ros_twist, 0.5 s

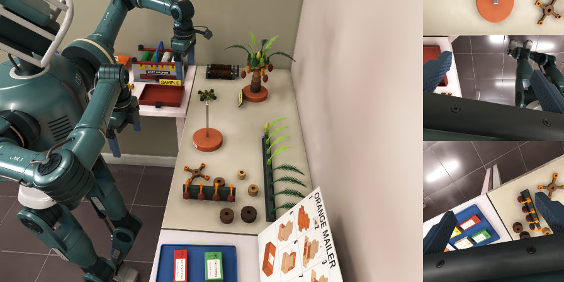R 288 2 1185, 0 0 -100, 0 100 0, 110. L 315 399 1211, 0 0 -100, 0 -100 0, 110. Base. Camera 744 -615 1823, -23 71 -66, 95 31 0

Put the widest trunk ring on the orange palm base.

right_twist: {linear: {x: 0.000, y: 0.000, z: 0.000}, angular: {x: 0.00, y: 0.00, z: 0.00}}
right_gripper: {position: 0.110}
left_twist: {linear: {x: 0.000, y: 0.000, z: 0.000}, angular: {x: 0.00, y: 0.00, z: 0.00}}
left_gripper: {position: 0.110}
cmd_vel: {linear: {x: 0.074, y: 0.155}, angular: {z: 0.175}}
